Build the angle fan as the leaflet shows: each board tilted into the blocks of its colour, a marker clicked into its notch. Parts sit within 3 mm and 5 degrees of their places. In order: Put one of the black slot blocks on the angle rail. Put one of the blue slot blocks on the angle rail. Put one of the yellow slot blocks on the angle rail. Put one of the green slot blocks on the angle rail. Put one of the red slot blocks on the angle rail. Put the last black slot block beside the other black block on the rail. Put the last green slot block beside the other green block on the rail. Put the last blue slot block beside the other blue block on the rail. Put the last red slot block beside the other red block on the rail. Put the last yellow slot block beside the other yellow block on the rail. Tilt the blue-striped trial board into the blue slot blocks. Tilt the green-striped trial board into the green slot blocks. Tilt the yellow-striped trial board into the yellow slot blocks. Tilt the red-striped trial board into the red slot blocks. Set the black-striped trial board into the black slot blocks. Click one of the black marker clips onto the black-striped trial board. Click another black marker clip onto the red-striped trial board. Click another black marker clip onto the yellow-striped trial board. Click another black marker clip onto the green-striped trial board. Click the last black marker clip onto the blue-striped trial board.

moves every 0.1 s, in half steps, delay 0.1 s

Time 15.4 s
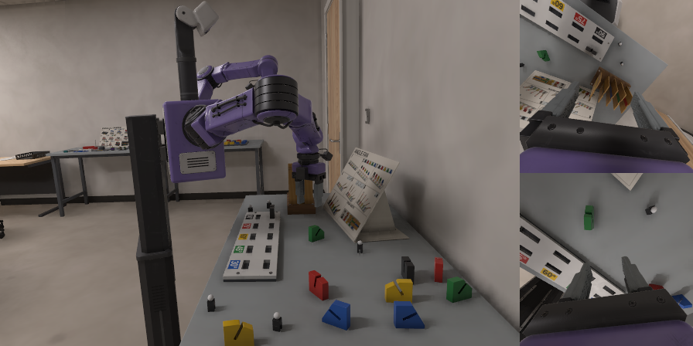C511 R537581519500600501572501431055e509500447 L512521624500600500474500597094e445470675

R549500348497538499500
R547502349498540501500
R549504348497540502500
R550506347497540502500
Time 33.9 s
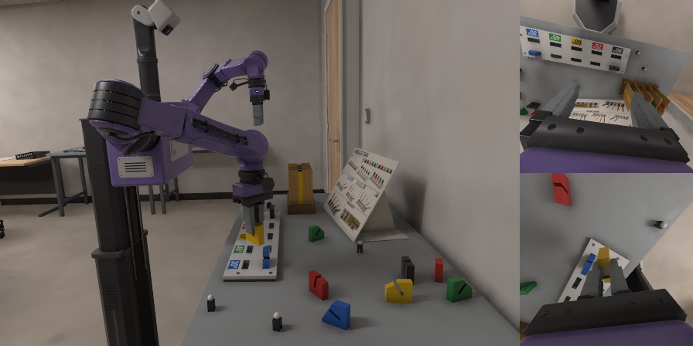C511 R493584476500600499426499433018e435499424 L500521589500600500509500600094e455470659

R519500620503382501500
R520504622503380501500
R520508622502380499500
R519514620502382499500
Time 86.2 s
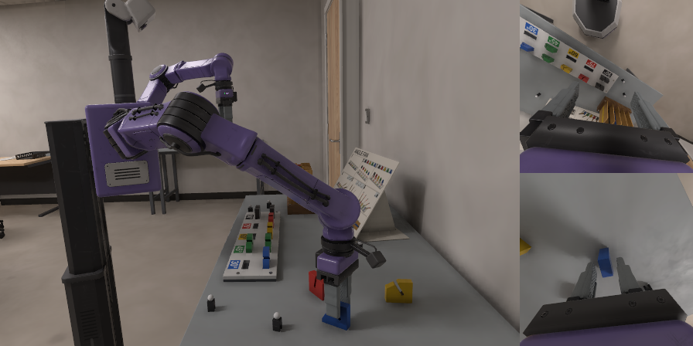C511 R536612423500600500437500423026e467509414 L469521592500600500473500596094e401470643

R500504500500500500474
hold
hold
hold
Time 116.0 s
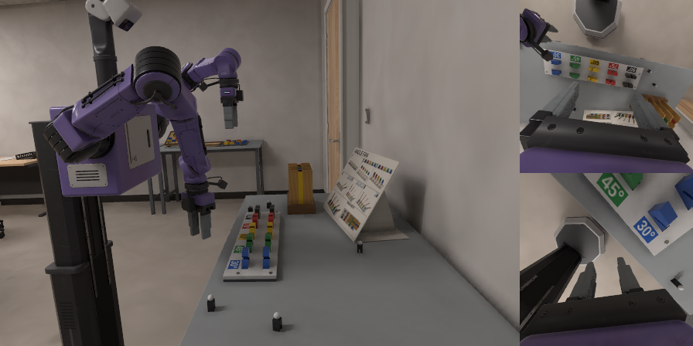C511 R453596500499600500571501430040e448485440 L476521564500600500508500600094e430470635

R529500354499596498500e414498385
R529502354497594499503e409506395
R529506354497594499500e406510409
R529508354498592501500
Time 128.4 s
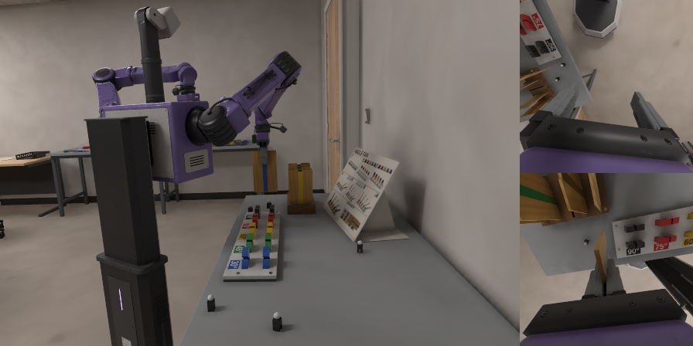C511 R504565626500600500492500400009e522475552 L425521649500600500417500555094e341470643

B498500480
B497500473
B496500466
R501498497 B496500460
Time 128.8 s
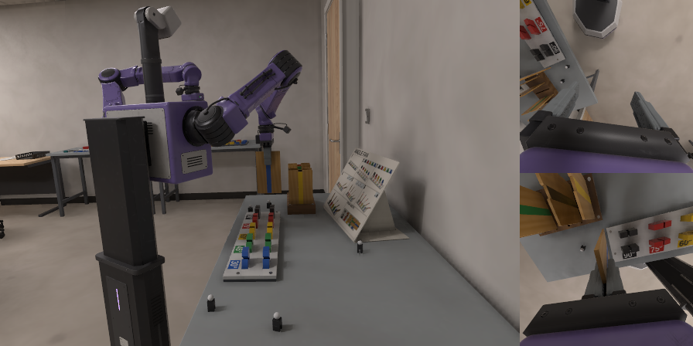C511 R508565619500600500485500401009e522475545 L431521647500600500420500561094e346470646

R501498497 L502500499 B495500454
B495500448
B494500443
R501500497 B494500438
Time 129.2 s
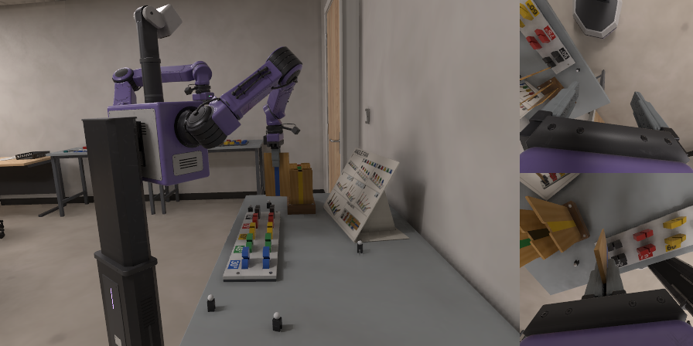C511 R517564603500600500472500404009e520475529 L444521641500600500430500571094e359470651

R501500497500502500500 L501498497 B493500433
B492501428
B492501424
B492501421
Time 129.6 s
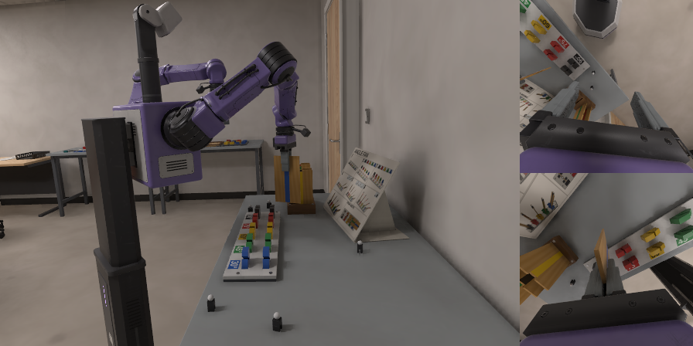C511 R524565577500600500452500412009e513475505 L461521629500600500445500584094e379470656

B492501419
B491501417
L500500500 B491501415
R499498498 B491501413
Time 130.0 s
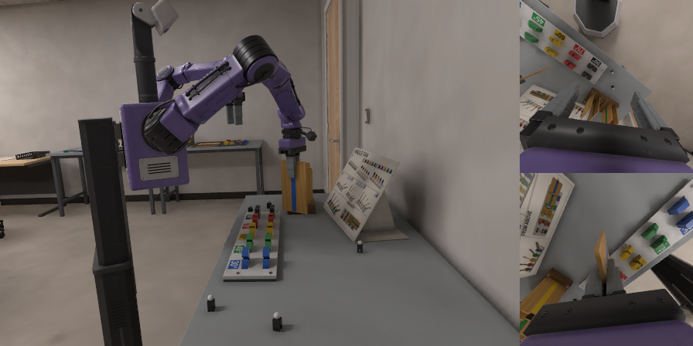C511 R527565546500600500433500426009e499475478 L477521611500600500467500594094e404470657

B491501412
B491501412
B491501413
B491501414
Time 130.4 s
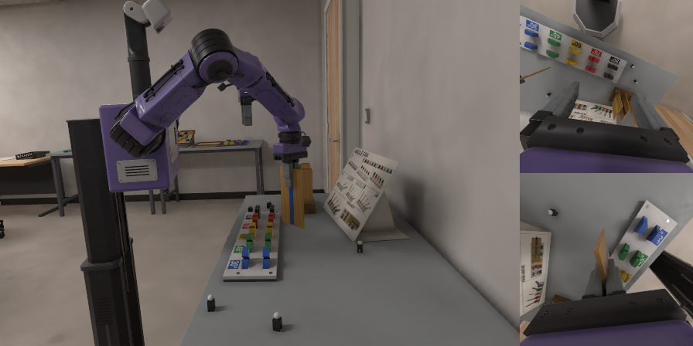C511 R520564512500600500416500446009e476475455 L490521588500600500492500600094e430470652

B491501415
B491501417
B492501420
B492501424
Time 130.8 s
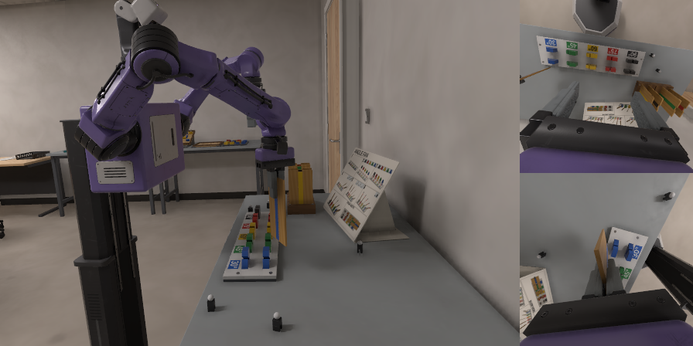C511 R507564483500600500405500468009e449475437 L495521564500600500517500599094e453470640

B492501427
B493501431
B494501435
B494501440
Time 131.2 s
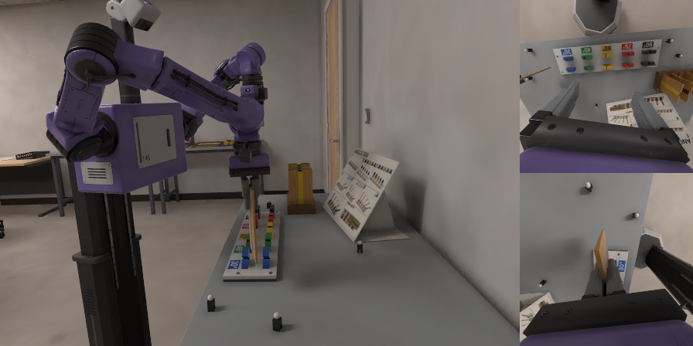C511 R489564461500600500401500488009e423475429 L495521543500600500537500593094e471470625

R501500502 B494501445
L499500503 B495501451
B496501457
B497501464
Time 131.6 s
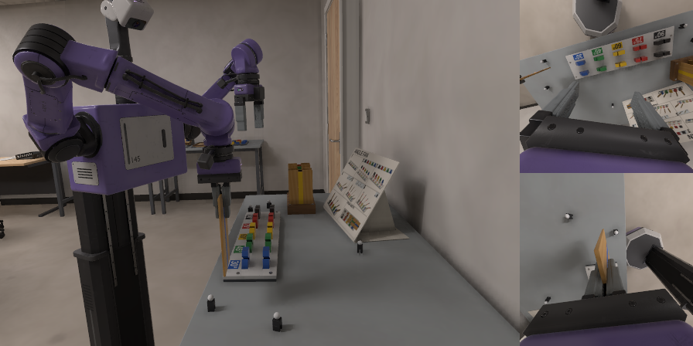C511 R474564448500600500400500504009e403475426 L493521527500600500551500586094e482470612

R501500502 B497501470
L501500502 B498501477
R501500502 B498501483
R502498503500498500500 L499500503 B499501490
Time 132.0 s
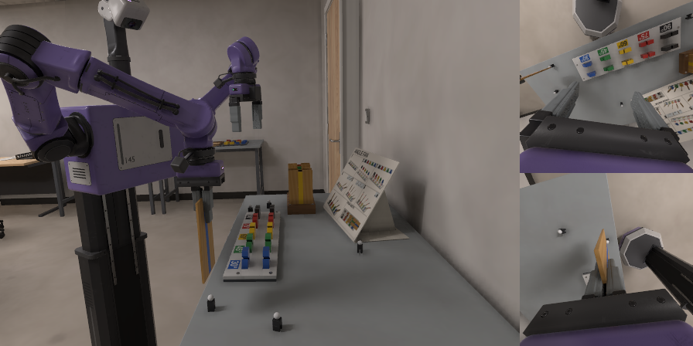C511 R465564442500600500401500512009e391475426 L490521520500600500558500582094e487470604

hold
hold
hold
hold
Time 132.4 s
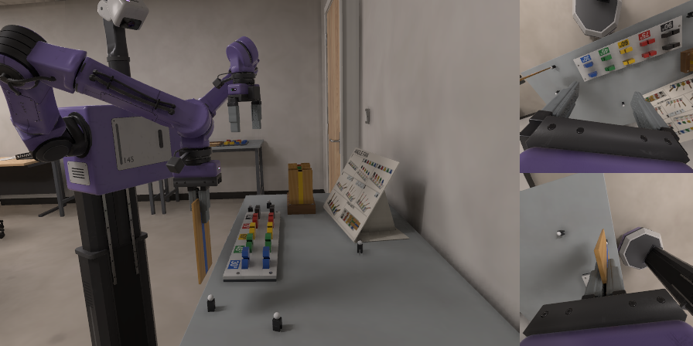C511 R464564441500600500401500512009e389475426 L490521519500600500559500581094e488470603

R499500498
hold
hold
hold
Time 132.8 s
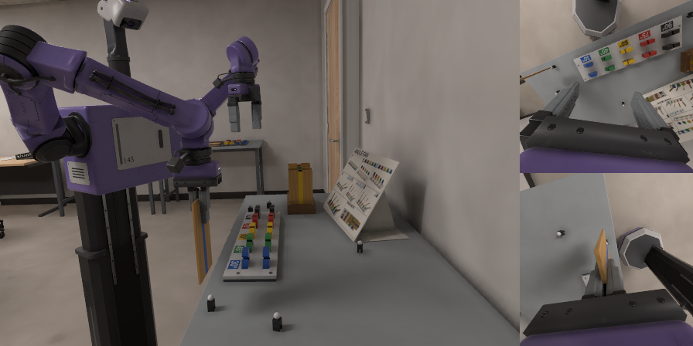C511 R464564441500600500401500512009e389475426 L490521519500600500559500581094e488470603

R521516503513518501500 B500500500
R542534505527540501500
R556546508547566504500
R559548508557582509500
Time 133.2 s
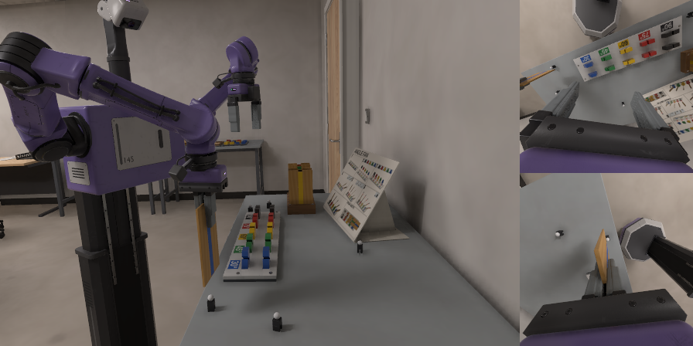C511 R469568442500600510404497526009e392479425 L490521519500600500559500581094e488470603

R556548510564590519500
R551546514567592527500
R547546519569588537500
R545546523569584545500
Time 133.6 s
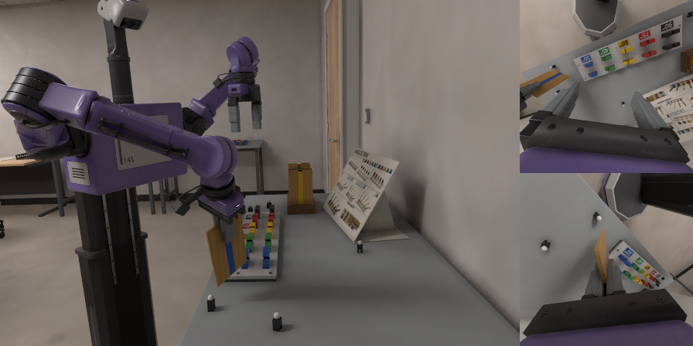C511 R478576444503589546432468566009e398494420 L490521519500600500559500581094e488470603

R541548528571578553500
R538548534570570559500
R532544539562556555500
R525538544549540547500e529588528
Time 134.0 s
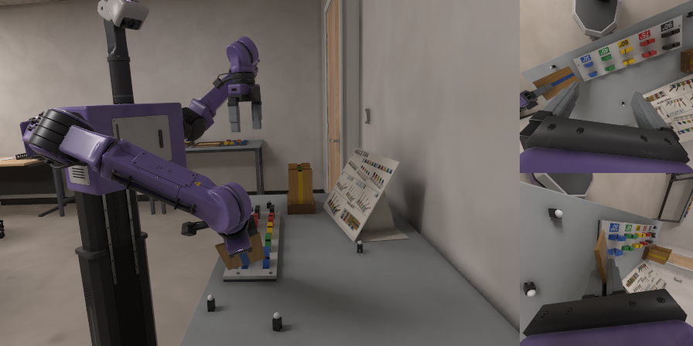C511 R486585449506563577482424563009e406513421 L490521519500600500559500581094e488470603

R517536549529524528500e518564519
R509532552e506546508
R504522538e501524502
hold
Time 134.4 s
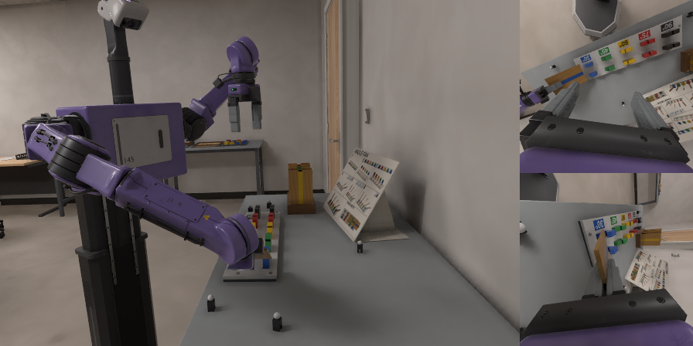C511 R488591457507550586504414550009e411526425 L490521519500600500559500581094e488470603

hold
hold
R504502509
R507502517501500502500
R506506523
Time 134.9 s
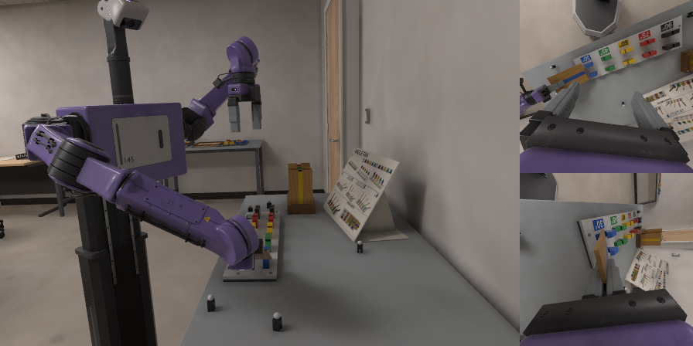C511 R489592459508550586504414550009e410527425 L490521519500600500559500581094e488470603

R505506518
R502508518
R501508516
R501508516
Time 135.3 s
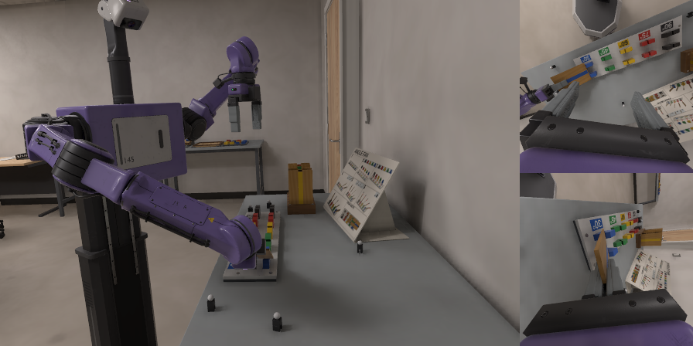C511 R490593462507550586505413550009e411528426 L490521519500600500559500581094e488470603

R500508514
hold
hold
R500500500
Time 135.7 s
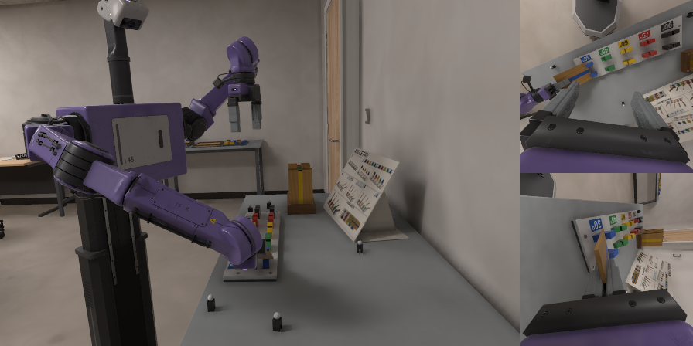C511 R490594465507550586505413550009e412528426 L490521519500600500559500581094e488470603

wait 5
R501500502
hold
hold
hold
R500504507
R500508514
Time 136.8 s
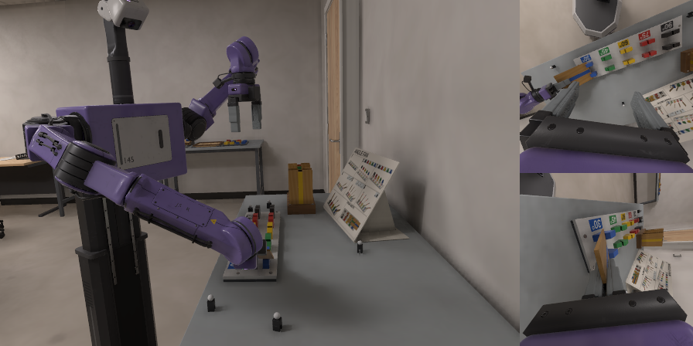C511 R490595465507550586505413550009e412529427 L490521519500600500559500581094e488470603

R501510519
R501510519
R500506514e497514499
R500504510
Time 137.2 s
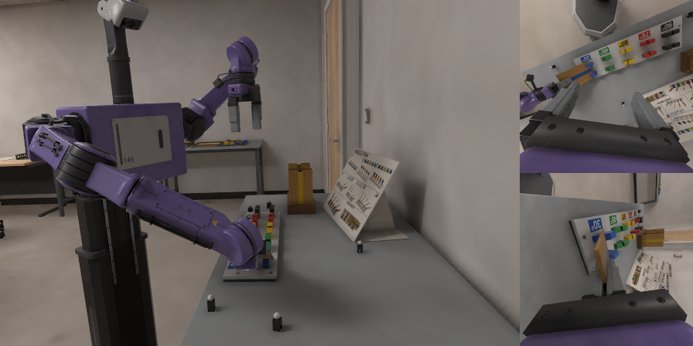C511 R490596468507550586505413550009e412529427 L490521519500600500559500581094e488470603

hold
R500500500502500499521
hold
hold
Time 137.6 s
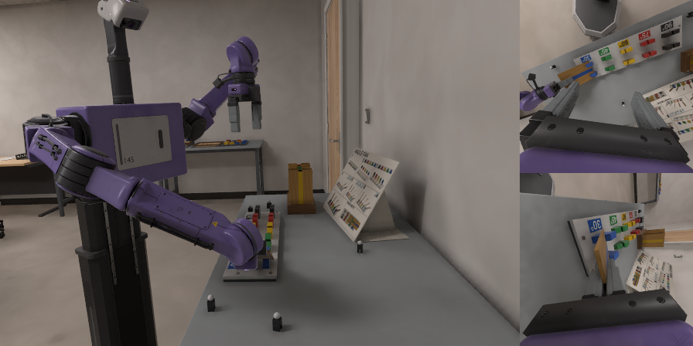C511 R490597469507550586505413550020e412531427 L490521519500600500559500581094e488470603

hold
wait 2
R500496493 L505502504
R497482471 L530508523500494500500
R494468446 L559518547500486500496
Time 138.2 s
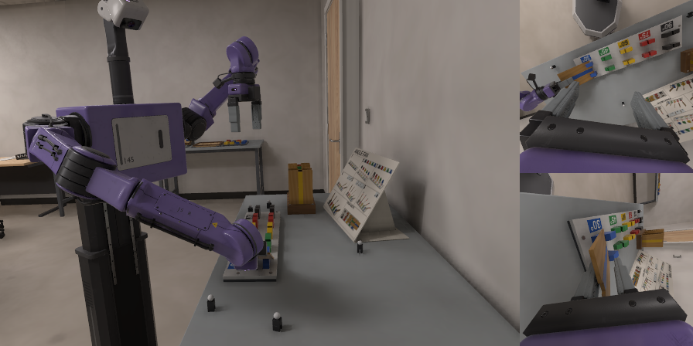C511 R490597469507549587504413549030e412531427 L490521519500600500559500581094e488470603

R494460431 L590526572500464500500e510550561
R493458430498500501500 L609532588500442500493e510562568
R482456435496498501500 L620536597500420500500e510576568
R463456438491496497500 L622536601502406499490e506574562
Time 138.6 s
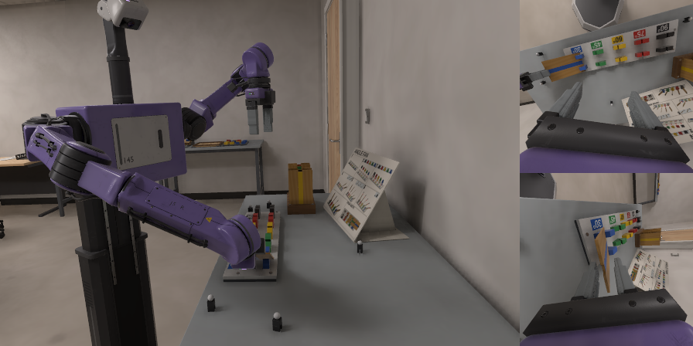C511 R489591458508550586505413549030e410528425 L504525529500600500543500590083e489478612

R434450436476490490500 L621536602502398499500e503572554
R408442430462486483500 L617534604502394499486e500568546
R388436431452480480500 L614534606502394499500e499562537
R377434437446476478500 L613534609502394499486
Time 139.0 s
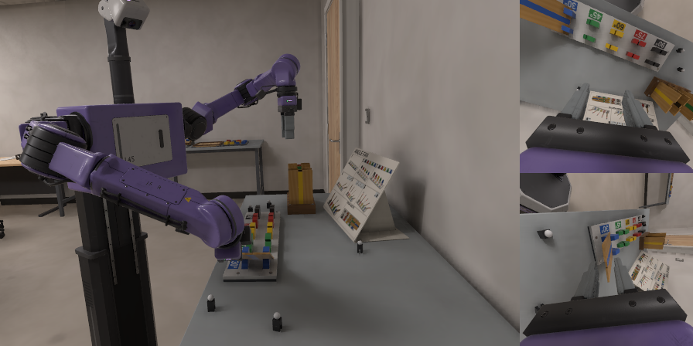C511 R480582446507560580498420560030e399517416 L525531547499600499485501599059e490491622

R374434443444472482500 L612532615502394499500
R372436444444468485500 L612532617502392499488
R371438446443466488500 L605528622502392499500
R369438447444466490500 L599528626503392501497
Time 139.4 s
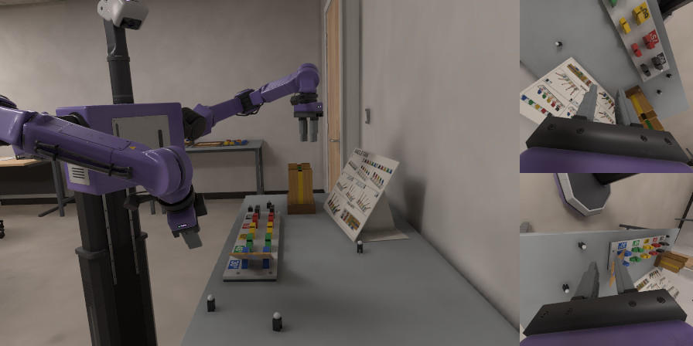C511 R458571435506582557479446581030e375500410 L545537567499600499428500569033e489500627

R367436448444466492500 L588526631502392499500
R366436449444464497500 L576528639503392498500
R367436451447464500500 L559528646503392498500
R372438452449466503500e380558524 L543532652502392499500
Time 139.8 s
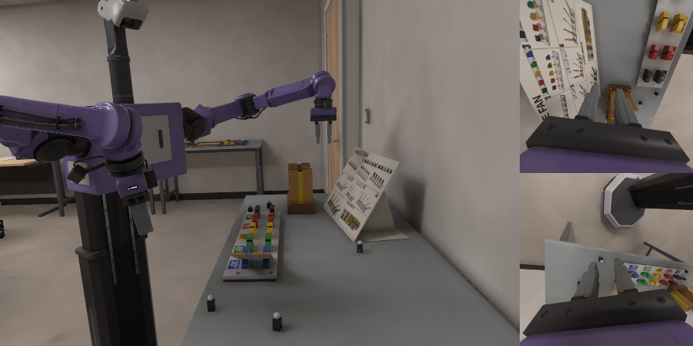C511 R435559425504596527459477588030e349494412 L561542590499600499401499510030e489503629

R390444459462474504500e406582518 L519536655502390499500
R411456469475484505500e434586514 L496540653502390499500
R446474481488492503500 L472544650502392499500e462592540
R475488493 L456550644503392501500e453590537
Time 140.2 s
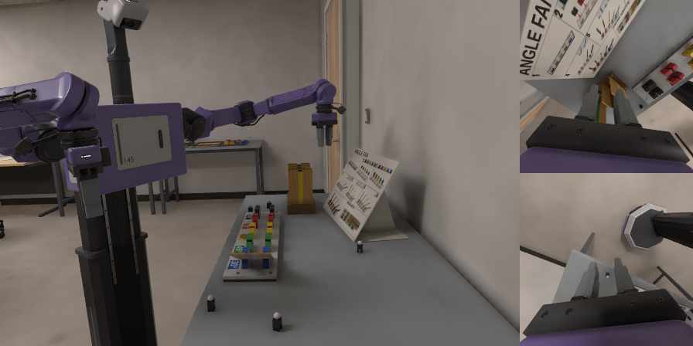C511 R414549418502600503444499583030e331507416 L566548617500600499416499446030e486512633

L439554644503394501500e441586538
L430554638503398501500
L425552624501418502500
R497500499 L428552607501440502500
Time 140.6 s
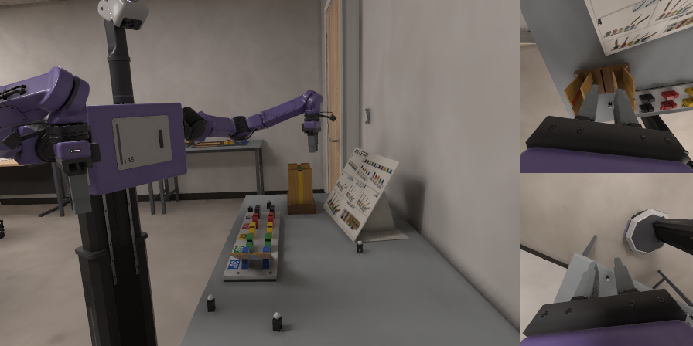C511 R412548417501600500443500582030e329511417 L556557642501600499464499407030e476528640

L445548579501466502500
L465544548503484501500
L486528522
L496514508
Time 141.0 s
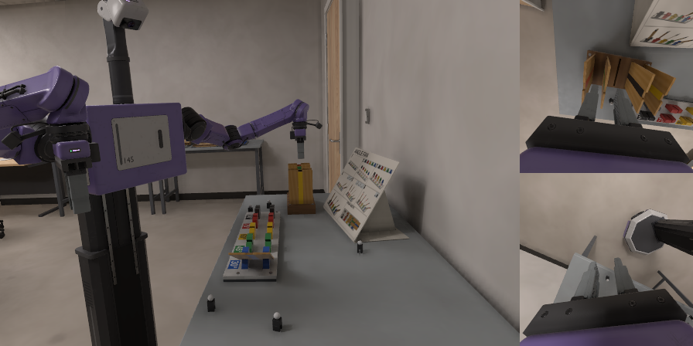C511 R411548417500600500443500582030e329511417 L546566657500600499491499400030e467537643

hold
hold
hold
L497522495501500502496
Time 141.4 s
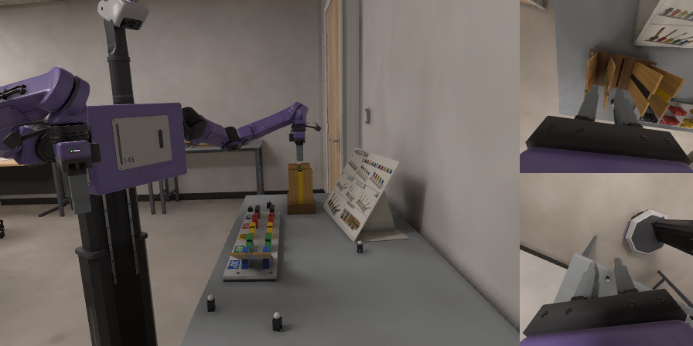C511 R411548417500600500443500582030e329511417 L545568658500600500492500400030e466538643

L493546490501502502495
L493564490
L497566495
L499564498
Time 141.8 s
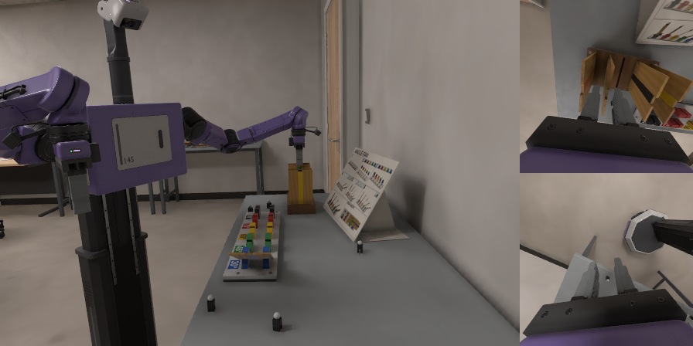C511 R411548417500600500443500582030e329511417 L544574657499600501491501400025e465541642

L500558500
L500546500
L500530500500500500488
L500514500
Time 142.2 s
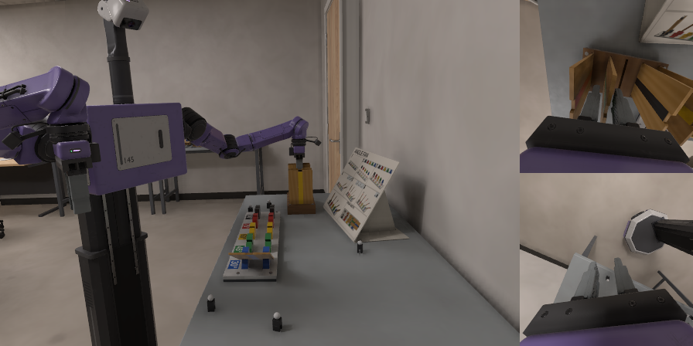C511 R411548417500600500443500582030e329511417 L544585657499600500491500400025e464546640

hold
hold
L500500500499500498487
hold
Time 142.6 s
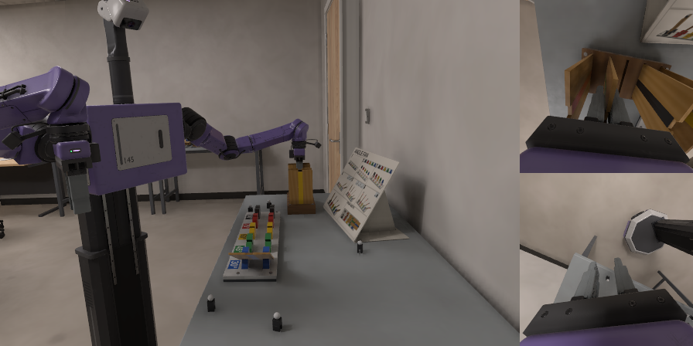C511 R411548417500600500443500582030e329511417 L544587657499600500491500400013e464547640

L500500500
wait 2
L500498500
L500494500
L500476500
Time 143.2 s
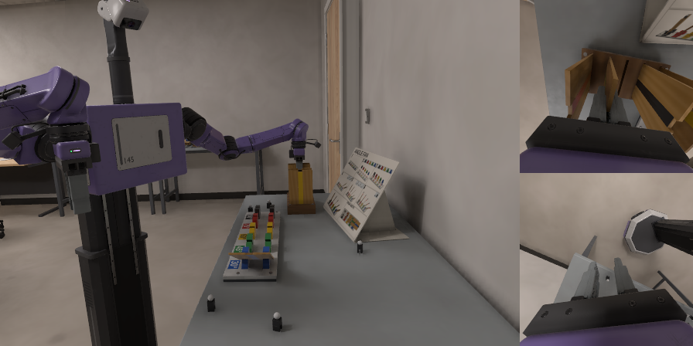C511 R411548417500600500443500582030e329511417 L544587657500600500491500400009e464547640

L500456500
L500442500
L499438498
L499438498
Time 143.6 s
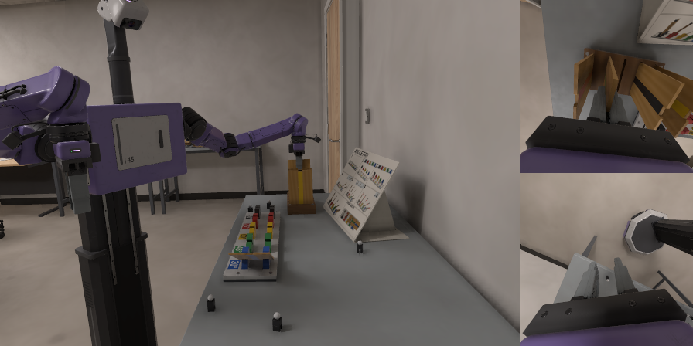C511 R411548417500600500443500582030e329511417 L544579657500600500491500400009e464544641

L504438495501502502500e513470505
L522436483503510501500
L543434463507522500500
L566428438514552503500
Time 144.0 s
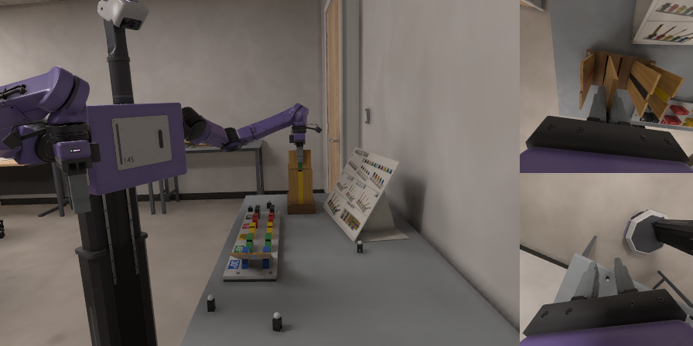C511 R411548417500600500443500582030e329511417 L546568655500600501487501401009e466539642

L581424416521580503500
L587424397525598507500
L580430383526602509500
L563440372526602514500
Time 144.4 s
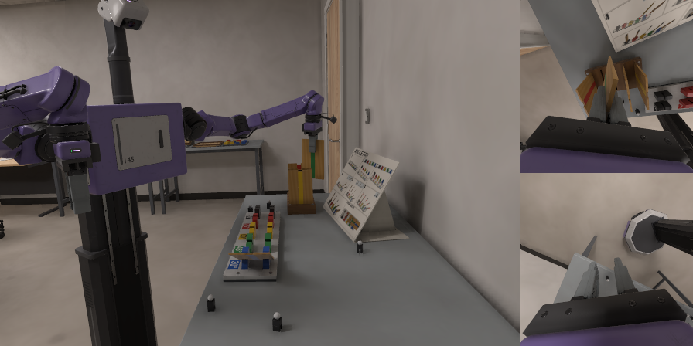C511 R411548417500600500443500582030e329511417 L560555640500599514443511419009e478525639

L543450361523598516500
L518462352524594520500
L495472348523590523500
L471486348523586526500
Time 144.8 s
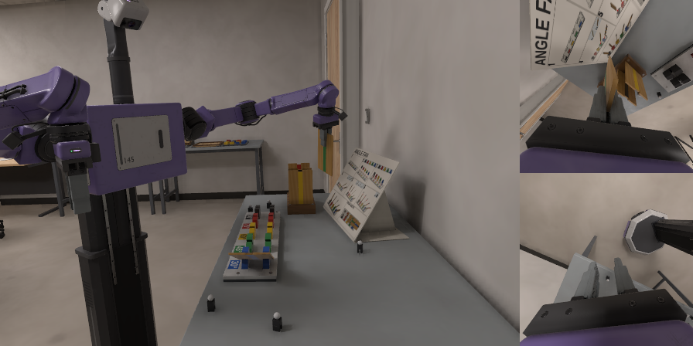C511 R411548417500600500443500582030e329511417 L567547616502596529406512467009e488510630

L455494349521580527500
L443502353522576529500
L435506355520572530500
L432510358520570532500
